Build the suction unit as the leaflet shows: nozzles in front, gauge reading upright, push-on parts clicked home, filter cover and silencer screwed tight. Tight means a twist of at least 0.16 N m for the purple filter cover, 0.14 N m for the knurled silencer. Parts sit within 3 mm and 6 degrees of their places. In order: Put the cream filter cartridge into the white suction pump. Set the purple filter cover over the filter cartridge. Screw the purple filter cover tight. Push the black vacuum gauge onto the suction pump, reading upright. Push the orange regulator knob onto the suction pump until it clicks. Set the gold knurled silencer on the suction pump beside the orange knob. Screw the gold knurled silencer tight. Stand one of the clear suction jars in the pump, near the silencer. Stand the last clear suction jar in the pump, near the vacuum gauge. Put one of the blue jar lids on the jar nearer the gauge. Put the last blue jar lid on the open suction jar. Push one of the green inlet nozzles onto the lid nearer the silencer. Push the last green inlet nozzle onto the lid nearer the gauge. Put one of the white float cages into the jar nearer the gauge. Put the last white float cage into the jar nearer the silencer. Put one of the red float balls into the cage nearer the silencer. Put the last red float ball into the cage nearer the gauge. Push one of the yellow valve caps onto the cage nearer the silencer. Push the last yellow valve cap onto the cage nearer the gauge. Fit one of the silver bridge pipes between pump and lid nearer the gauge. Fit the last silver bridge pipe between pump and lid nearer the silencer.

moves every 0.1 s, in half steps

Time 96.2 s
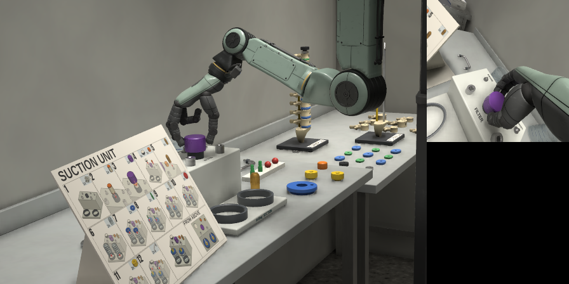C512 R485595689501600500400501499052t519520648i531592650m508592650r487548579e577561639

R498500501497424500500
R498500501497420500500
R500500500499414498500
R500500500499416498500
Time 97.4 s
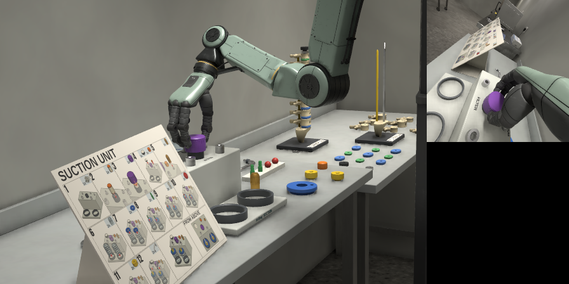C512 R485594689501600499429500430048t519522648i531589650m508590650r487548579e562559654

R503500497503588500500t503528494i498487497m499487496r500500498
R503500497503582500500t505546484i497478494m499479492r500500496
R502500499501578502500t506547483i498476493m499478491
R500500500501570502500t506544485i498476494m500477492r500500497
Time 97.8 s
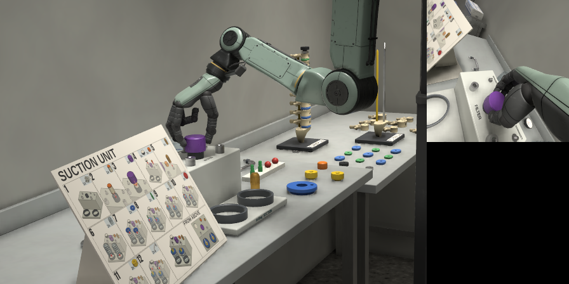C512 R485595689502600499401501486044t518525648i531588650m508588650r487549576e575561641

R500500500503564500500t506539487i497478495m500479493r500500497
R500500500502562499500t505534490i497482496m500482495r500500497
R500500500502560499500t505527493i497485497m499486496r500501497
R500500500503558500500t504520496i498489498m500489497r500501497
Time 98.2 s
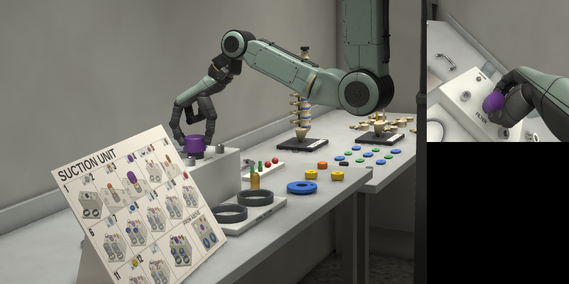C512 R485595689502600499409502540044t519525648i531588650m508588650r487549572e582561635

R502500499501558502500t502512498i498493499m500493498r500501497
R500500497500558500500t501509499i499494499m500495499r500501497
R499500498502558499500t501509499m500495499r500501497
R500500500502560499500t502515498i499491499m500492498r500502498
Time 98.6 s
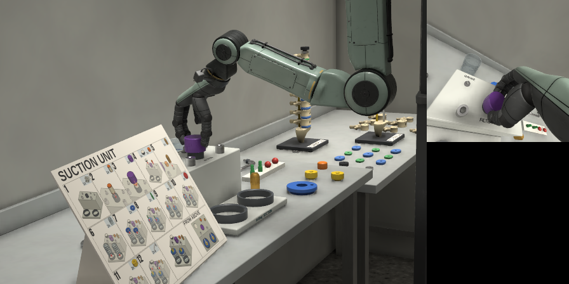C512 R485595689501600499431501572046t519523649i531589650m508589650r486550569e584561636

R502500499500562500500t503523495i498487498m500489497r500501500
R500502497500564500500t503526494i498486497m500487496r500501500
R499502498502570499500t502524494m500488496
R500502500500576497500t502522495i498487497
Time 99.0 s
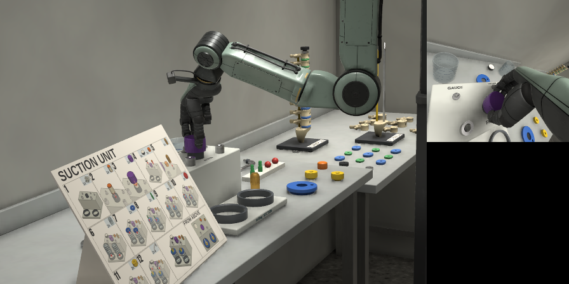C512 R485595689500600500480500598045t520524649i531588650m508588650r486552568e576561640

R500500500500572497500t502521496i498488498m500489497
R500500500500558497500t502521495
R500500500500538500500t502522495
R500500500500518500500
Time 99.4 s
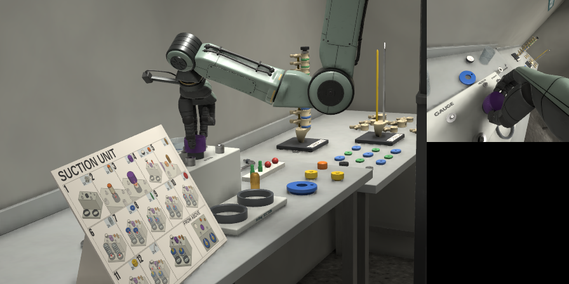C512 R485595689501600499522500598045t519524649i531588650m508588650r486552568e563560642

hold
Rt502521496m500490497
hold
R500500500500498500500t501511498i499493499m500494499
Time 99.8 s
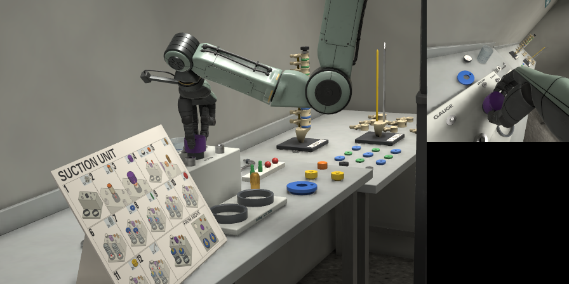C512 R485595689501600499526500597045t519524649i531588650m508588650r486552568e562560642

R500500500500496500500t500501500i500499500m500499500
R500500500500488500500t500499500i500501500m500501500
R500500500500476500500
R500502500500460500500t500500499i500501500m500501500
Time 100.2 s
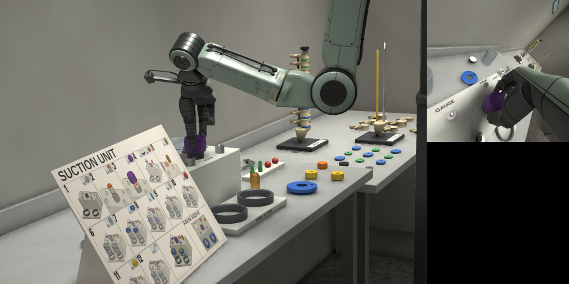C512 R485595689501600499512501599049t520522649i531590650m507590650r486552568e565560642

R500502500500438500500t500499500i500501500m500501500
R502500499498424501500t500498500i500503500m500503500
R503498500498426501500i500502500
R503498500500432503500m500501500
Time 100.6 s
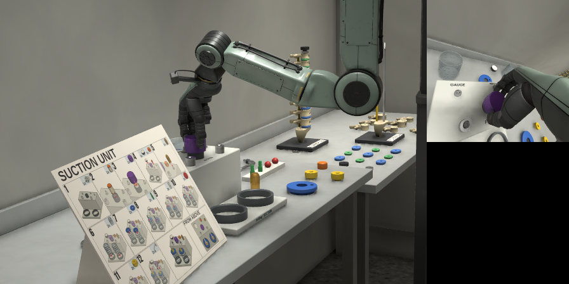C512 R485595689502600499459502591053t520520649i531592650m507593650r486552568e578561639

R500500500500436503500r500499503
R500500500500440503500r500497507
R500500500501442502500r500497508
R500500500500444500500t500501500m501500499r500498507
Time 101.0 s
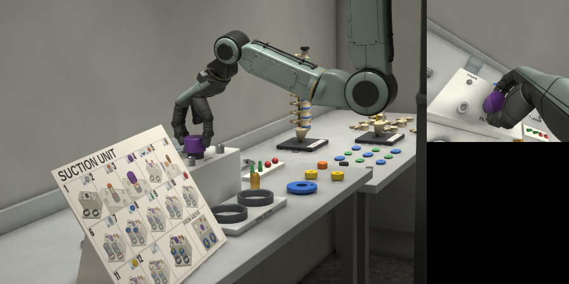C512 R485595689502600500426501568053t520520649i531592650m507592650r487549574e584560635

R500500503498444501500r500500505
R500500503498444501500i499499500r500500503
R500500500498444501500
R500500500498442501500r500500501
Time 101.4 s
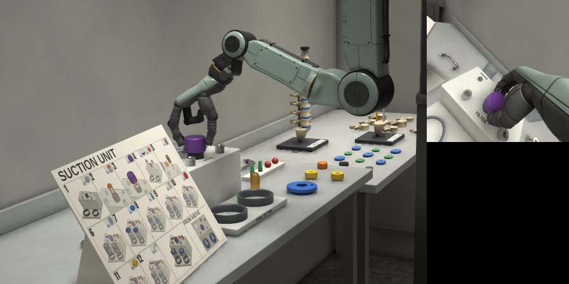C512 R485595689501600500403501525052t520521649i530592650m508592649r487548579e581561636

R500500500500438500500
R498500501500436500500
R500502503497430500500
R500500503497424500500
